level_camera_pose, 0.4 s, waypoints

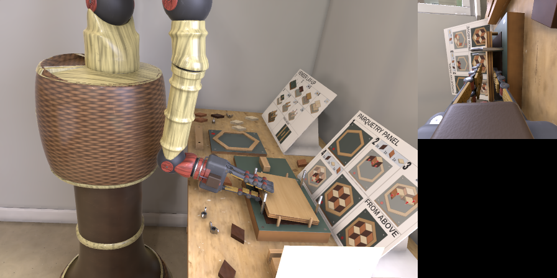R 204 485 703, 97 19 -16, -20 98 -1, 27. Base. Camera 556, 4 43 90, 100 -10 0
R551621426597519484480598499027 B500500500

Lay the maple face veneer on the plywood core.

R542621427597519484480598499026
